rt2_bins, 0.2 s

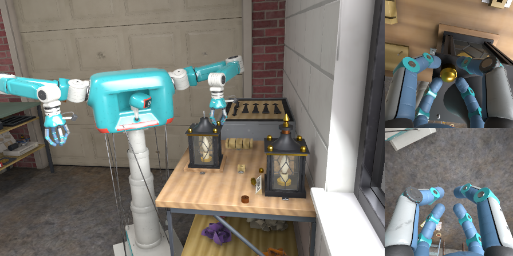R 317 -377 226, 0 0 -100, 40 -92 0, 22, tips 0 -18 123, 18 0 124, 0 18 124, -17 0 123. L 339 368 207, 0 1 -100, 92 38 0, 33, tips 0 23 123, 23 0 123, 0 -23 123, -23 0 123. Base. Camera 1685 -244 645, -90 32 -30, 35 94 -6

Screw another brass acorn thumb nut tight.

0 128 128 128 128 128 128 210 128 128 128 128 128 128 128 128 128 128 128 128 129 128 128 128 128 213 187 128 128 128 128 128 128 128 128 128 128 128 128 128 128 128
